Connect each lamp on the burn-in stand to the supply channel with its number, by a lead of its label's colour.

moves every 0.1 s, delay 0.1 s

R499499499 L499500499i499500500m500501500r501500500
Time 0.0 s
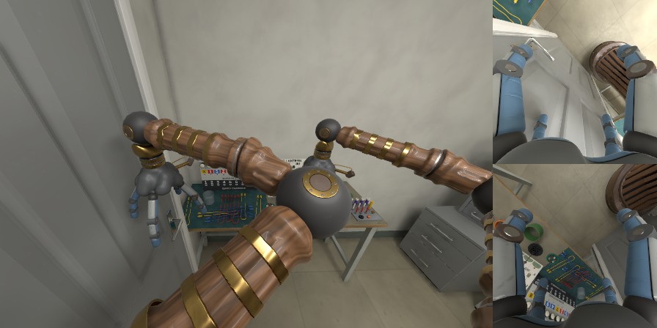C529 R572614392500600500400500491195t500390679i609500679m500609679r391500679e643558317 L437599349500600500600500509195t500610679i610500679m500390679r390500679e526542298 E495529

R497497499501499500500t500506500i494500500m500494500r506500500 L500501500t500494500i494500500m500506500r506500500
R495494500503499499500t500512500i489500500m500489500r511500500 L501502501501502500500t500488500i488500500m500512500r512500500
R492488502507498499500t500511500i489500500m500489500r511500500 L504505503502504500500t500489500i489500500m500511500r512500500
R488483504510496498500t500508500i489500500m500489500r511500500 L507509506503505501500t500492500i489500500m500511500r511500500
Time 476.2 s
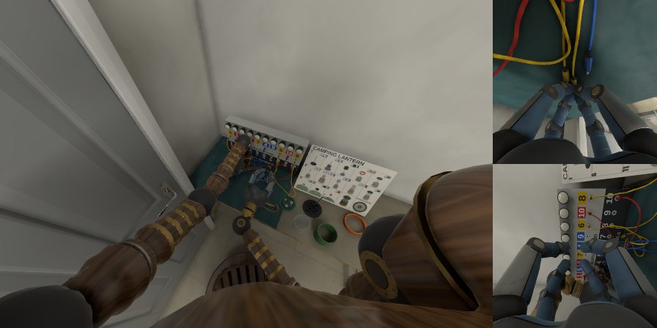C554 R527681363544500590436571531036t500472679i528500679m500528679r472500679e561669218 L473728394466593485589526462000t500509680i512496681m500490680r491500679e460643308 E490554

L496483502505502498500t500476484i464504475m500534476r534500476
L497480502505505498500t500481488i472504482m500526483r526500483e488511490
L498479501505509499500t500479486i468503478m500530479r530501479
L500480500504513500500t500475484i464503474m500534475r534501475
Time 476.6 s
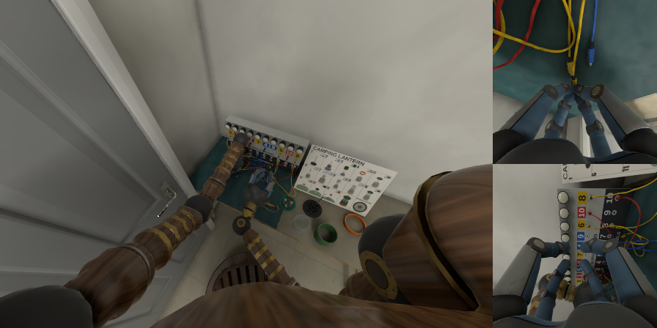C554 R527681363544500590436571531036t500472679i528500679m500528679r472500679e561669218 L472722395469595493588526460000t500509680i512497681m500490680r491499680e456648303 E490554

L502481499503515500500t500472481i460503470m500538471r538500471
L503481499503516500500t500469478i456503465m500542466r542500466
L504483497503517501500t500467475i453503460m500545461r545500461
L503483497503518501500t500466474i451503458m500547459r547500459
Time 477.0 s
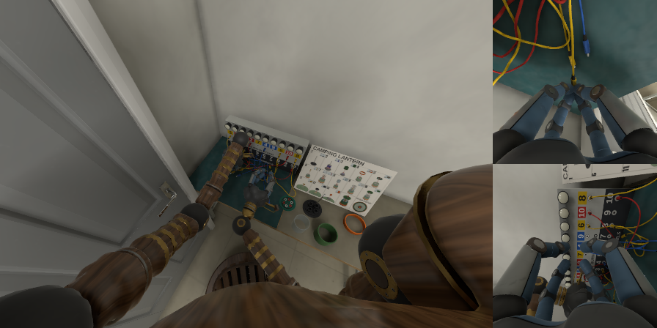C554 R527681363544500590437571531036t500472679i528500679m500528679r472500679e561669218 L472713396469595505577528443000t500509680i512497681m500490680r491500680e452654297 E490554

L503482498503518501500
L503482498503517501500
L503482498503517500500
L503483498503518500500
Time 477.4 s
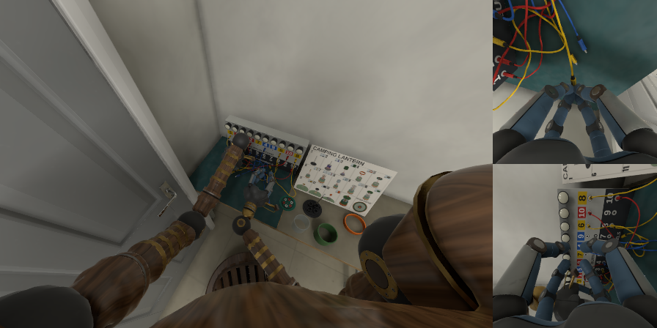C554 R527681363544500590437571531036t500472679i528500679m500528679r472500679e561669219 L474706396471594518558532426000t500509680i512496681m500490680r491500680e449658291 E490554

L502483498503517501500
L503483498503517501500
L503482498503517500500
L503483498503517500500
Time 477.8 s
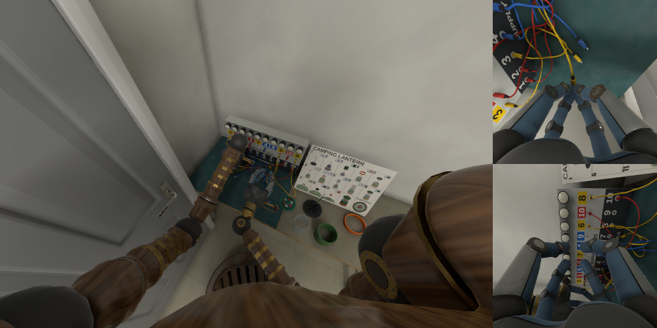C554 R527681363544500590437571531036t500472679i528500679m500528679r472500679e561669219 L476698396477593530536536414000t500509680i512496681m500490680r491500680e446662286 E490554

L504485498503517500500
L505487499503517498500
L507491499503517496500
L508494500502517495500
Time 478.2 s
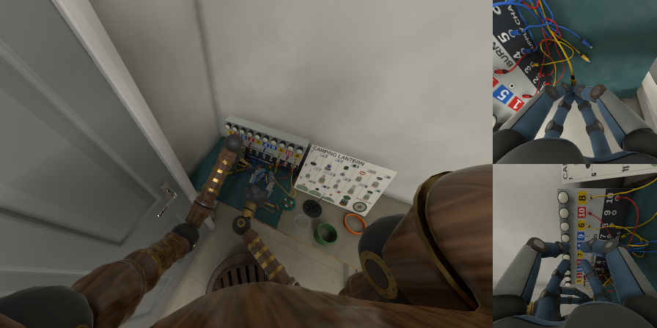C554 R527681363544500590437571531036t500472679i528500679m500528679r472500679e561669219 L478692396487591539513540409000t500509680i512496681m500490680r491500680e443664282 E490554

L509496500501517494500
L510498500501516493500
L511499500502516492500
L511499500502516492500
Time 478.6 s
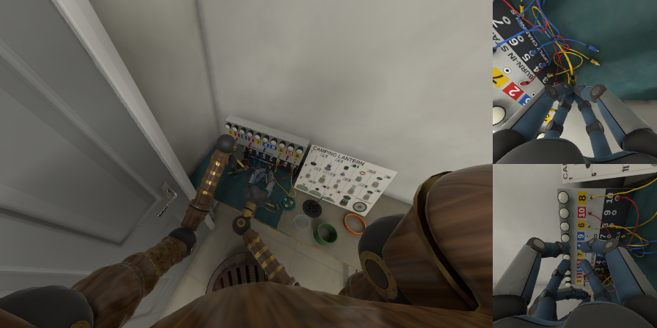C554 R527681363544500590437571531036t500472679i528500679m500528679r472500679e561669219 L483690397505591542493542410000t500509680i512496681m500490680r491500680e441665279 E490554

L511499500501516492500
L511499501501517492500
L510499501501517492500
L511499501501516492500
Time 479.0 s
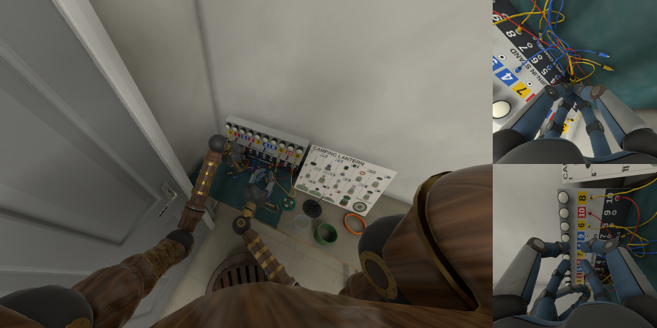C554 R527681363544500590437571531036t500472679i528500679m500528679r472500679e561669219 L489690397526588540476546415000t500509680i512496681m500490680r491500680e439666278 E490554

L511499501501516493500
L510499501501517493500
L511499501501517492500
R495500501 L511499501501516492500
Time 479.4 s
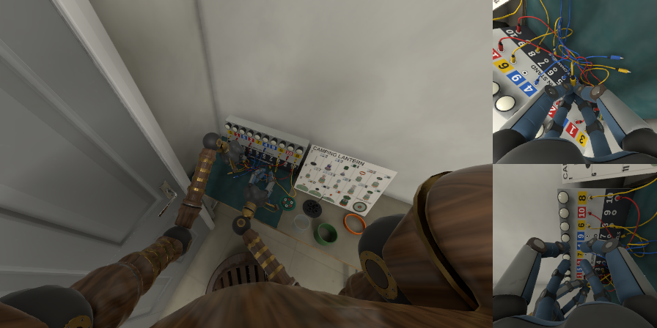C554 R527681363544500590437571531036t500472679i528500679m500528679r472500679e561669219 L495690398545583532460551423000t500509680i512496681m500490680r491500680e436665280 E490554

R489502504 L511499501501516492500
R481503509 L511500501501516492500
R472505513500501500500 L511499501502516493500e493490518
R465506517 L511499501502516493500
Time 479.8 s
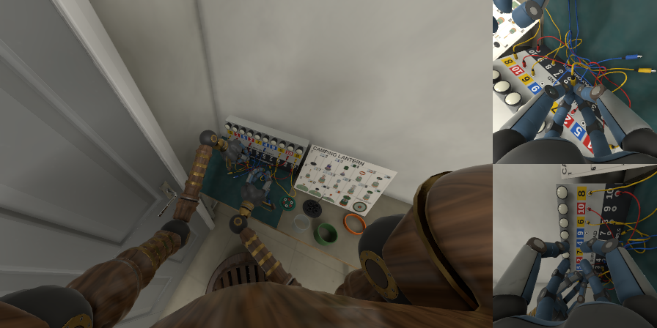C554 R522682365544500590437571531036t500472679i528500679m500528679r472500679e559671224 L500690398561577520449557436000t500509680i512496681m500490680r491500680e435662286 E490554

R461506519500501500500 L511499502501516492500
R464506517 L510499501501514493500
R471505514499501501500 L508499501501512495500
R479503509 L507498499500509496500
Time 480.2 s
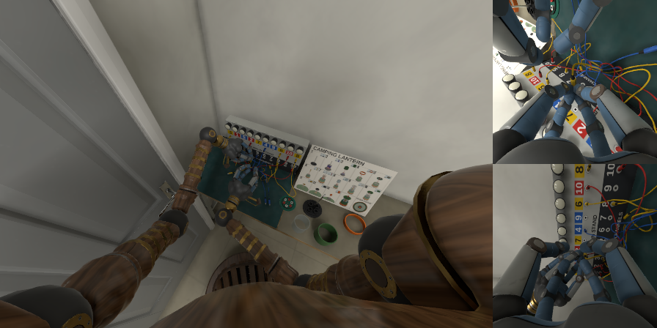C554 R507685373546499589437571533036t500472679i528500679m500528679r472500679e554675244 L506690399572569506442565450000t500509680i512496681m500490680r491500680e433657293 E490554

R486501505500500500500 L505498499500505497500
R494500502 Lt500468476i454504461m500544462r544500462
L500499498500501500500t500473481i461504470m500537471r538500471
Lt500478486i468504478m500530479r530500479
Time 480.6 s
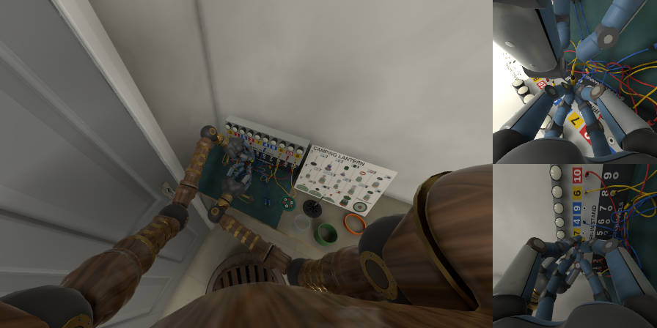C554 R500686376546499589438571533036t500472679i528500679m500528679r472500679e552675254 L508689399575566500441567456000t500509680i512496681m500490680r491500680e433654297 E490554

Lt500482489i473504483m500525484r525500484
hold
Li473503482
hold
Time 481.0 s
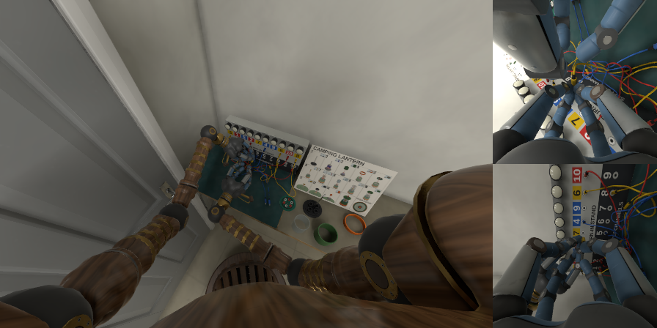C554 R500686376546499589437571533036t500472679i528500679m500528679r472500679e552675254 L508689399575566499440567456000t500509680i512497681m500490680r491500680e433654298 E490554

L501499499
hold
hold
hold
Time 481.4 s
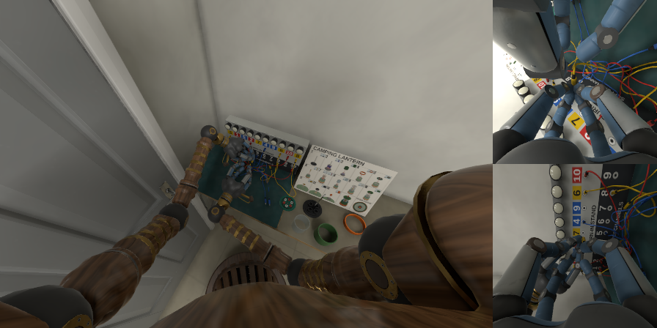C554 R500686376546499589437571533036t500472679i528500679m500528679r472500679e552675254 L508689399575566499440567456000t500509680i512497681m500490680r491500680e433654298 E490554

hold
R503500503499499500500
R507501508499497501500
R511503513499496501500
R513505516498496501500t500502500i498500500m500498500r502500500
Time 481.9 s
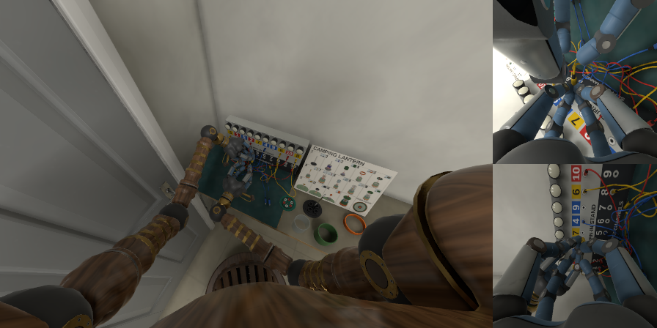C554 R501687378544501590436571531036t500472679i528500679m500528679r472500679e552675252 L508689399575566499440567456000t500509680i512497681m500490680r491500680e433654298 E490554

R511508516499497501500t500505498i492500497m500492497r508500497
R509510514500498500500t500502500i498500500m500498500r502500500
R507508513t500502499i497500498m500497498r504500498
R505506511t500508496i488500494m500488494r512500494
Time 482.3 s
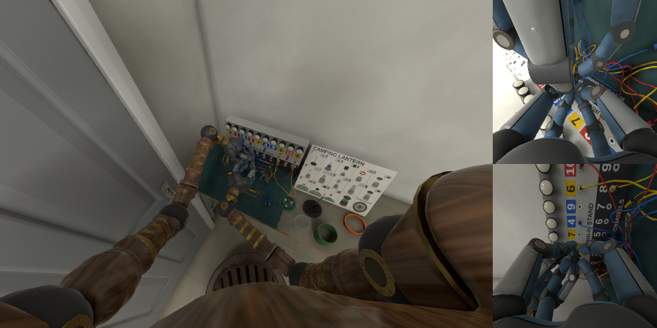C554 R506690386541502591435571527028t500476678i523500678m500523678r477500678e553675251 L508689399575566499440567456000t500509680i512497681m500490680r491500680e433654298 E490554

R504503508t500500501i499500500m499500500r501500500
R503501504t500505497i492500496m500492496r508500496
R502500501t500512494i484500491m500484491r516500491
Rt500498501i503500502m500504502r497500502
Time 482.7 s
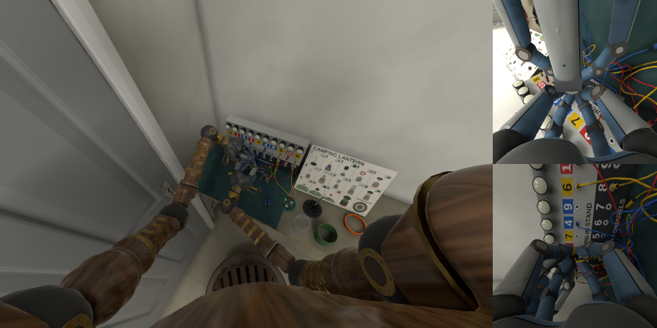C554 R507692389540502591435571527020t500479677i518500675m500519675r482500675e553675253 L508689399575566499440567456000t500509680i512497681m500490680r491500680e433654298 E490554

Rt500500501i500500501m500500501r500500501
Rt500506497i490500495m500492496r510500495 Lr526500483
Rt500516491i479500486m500479487r522500486
hold
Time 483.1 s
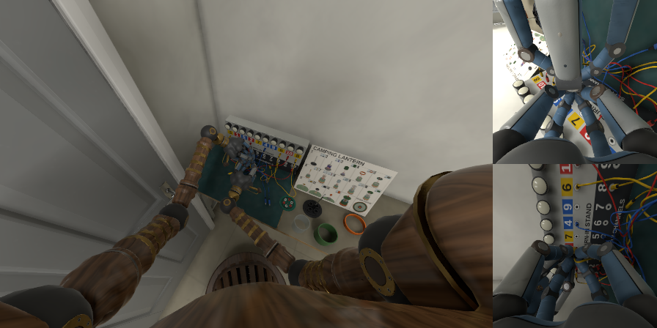C554 R508693390540502591435571527008t500485674i512500673m500512673r488500673e553675253 L508689399575566499440567456000t500509680i512497681m500490680r491500680e433654298 E490554

Rt500510494i482500488m500485490
hold
Rt500510494m500485490
hold
Rr518500488
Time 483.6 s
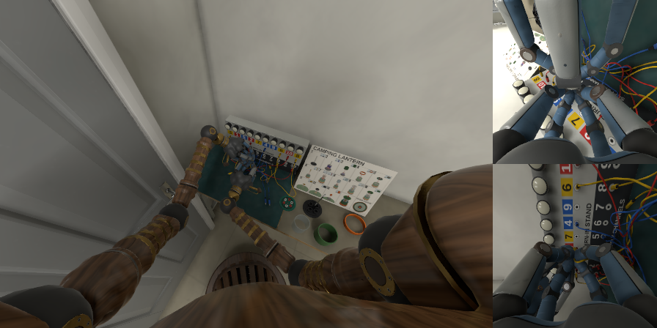C554 R508693390540502591435571527001t500488673i510500672m500509671r490500672e553675253 L508689399575566499440567456000t500510680i512497681m500490680r491500680e433654298 E490554

hold
Rm500484490
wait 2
Lt500484490i476503484m500523485r523500485
R500499500 Lt500495494i489503491m500510492r510500492
Lt500507497i503503496m500495497r494500497
Lt500510499i508503498m500489499r489500499
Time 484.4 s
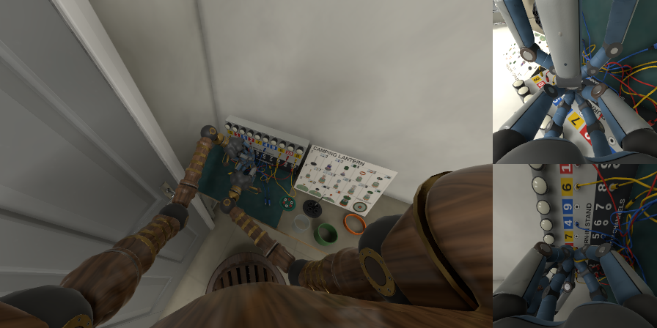C554 R507693390540502591435571527001t500488673i510499672m500508672r490500673e553675253 L508689399575566499440567456002t500511679i513497680m500490679r490500679e433654298 E490554

hold
Lt500505501i506501501
Li504501501
Li504501501
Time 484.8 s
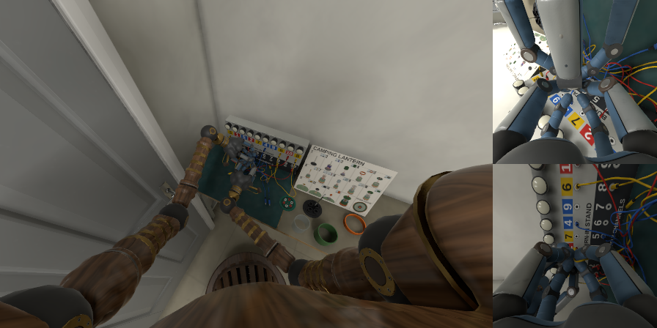C554 R508693390540502591435571527001t500488673i510499672m500508672r490500673e553675253 L508689399575566499440567456022t500521679i519499678m500479679r479500679e433654298 E490554

hold
R500499499 Li503501502
L498498499
L496496499i502502502
L492492498501500501500
L487487498502500502500
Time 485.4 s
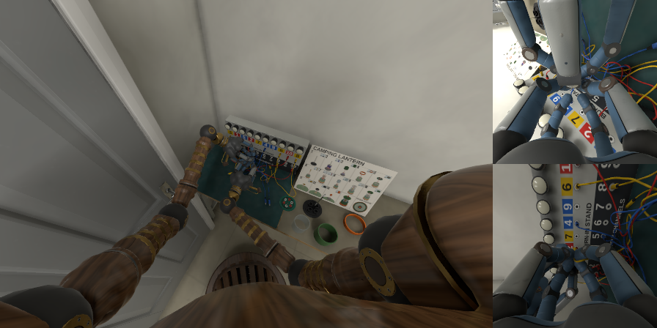C554 R507693390540502591435571527001t500488673i510499672m500508672r490500673e553675253 L506688399575566499440567456022t500521679i522500680m500479679r479500679e433654298 E490554

L486484498503499504500t500499500i498500499m500501500r501500500
L487484498505498507500
L489484497507498510500i498499499
L491484496509498512500
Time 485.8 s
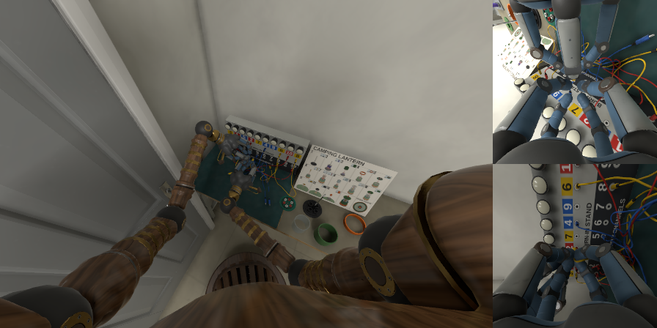C554 R508692390540502591435571527001t500488673i510499672m500508672r490500673e553675253 L500682398569572505436565459021t500520679i521501679m500480679r480500679e431655296 E490554

R503500497499500501500 L493485495510498513500i498500500m500501500
R506503495 L493486496510497514500
R511506492498500501500 L493486496510498514500
R518510489497501501500 L493486496509498513500
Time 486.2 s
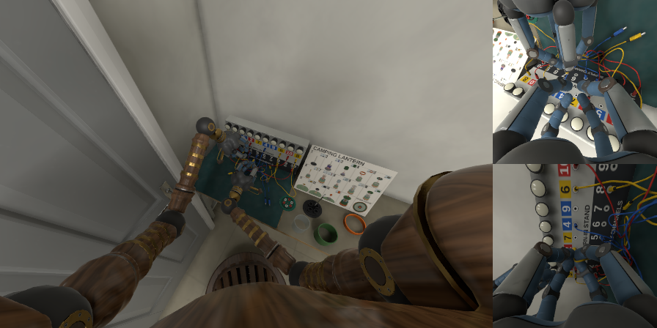C554 R509694389540504591434570526001t500488673i510499672m500508672r490500673e553675251 L496676397553583519425556465020t500520679i520500679m500480679r480500679e430657292 E490554

R523514490497501501500 L494489497507498510500
R525520492497501501500 L497492497505498507500
R526525497497501501500 L498495498503499504500
R525528504498502501500
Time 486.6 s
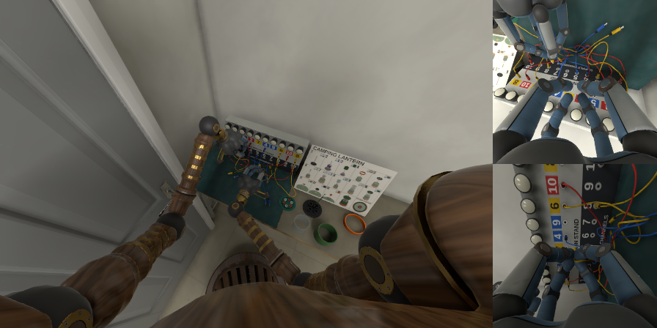C554 R519702385541509591433571524001t500488673i510499672m500508672r490500673e554675243 L493672397540587529419549468020t500520679i519500679m500481679r480500679e430658291 E490554

R523528511498501501500
R520525518498500501500
R518521521
R515516522499501501500
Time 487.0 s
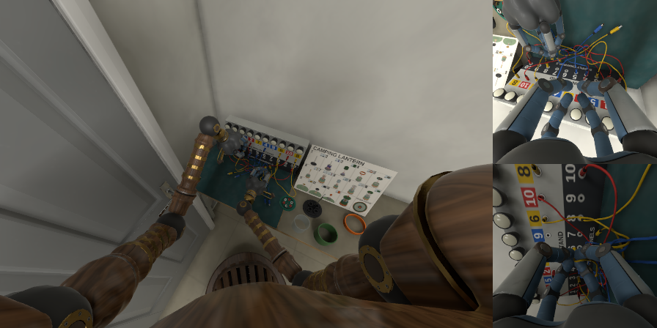C554 R529714392542512590433570523001t500488673i510499672m500508672r490500673e555675244 L493672397540587529418548469020t500520679i519500679m500481679r480500679e430659290 E490554

R513511520
R511506518
R508504514
R505502510
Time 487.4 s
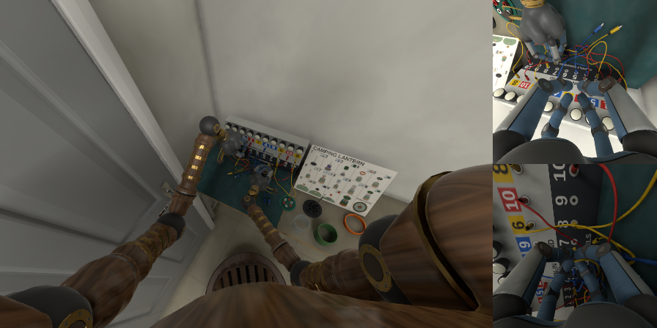C554 R535718401543513589432570523001t500488673i510499672m500508672r490500673e554675252 L493672397540587529418548469020t500520679i519500679m500481679r480500679e430659290 E490554

R503501505
hold
hold
hold
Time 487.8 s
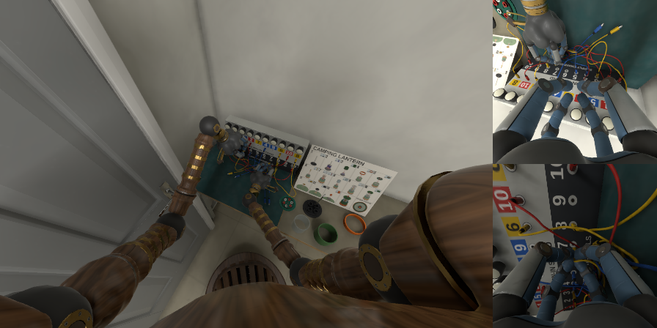C554 R536719403543513589432570522001t500488673i510499672m500508672r490500673e554675254 L493672397540587529418548469020t500520679i519500679m500481679r480500679e430659290 E490554

R502499503t500519486i471501477m500474478r529500477
R504498507t500522484i468501474m500470475r532500473
R505498509t500522484i467501473m500470474r533500473
R504499509
R504500508r533500472
